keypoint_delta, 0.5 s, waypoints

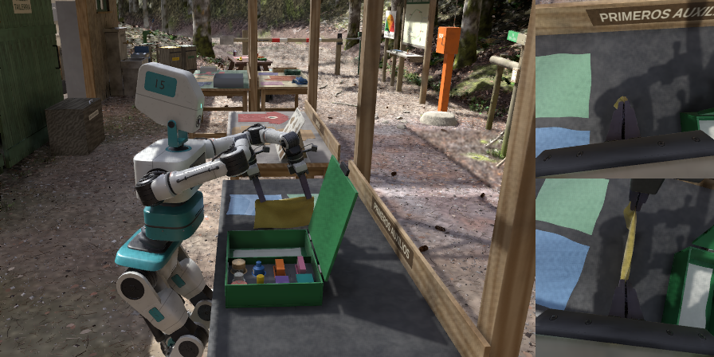R -19 755 1916, 31 95 5, 17 0 -99, 2. L 176 752 1951, 32 95 5, 18 0 -98, 2. Base. Camera 903, 0 33 94, 100 -1 0

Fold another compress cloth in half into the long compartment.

R463498496489503496489503505 L461500504490503506490503497 B500500500
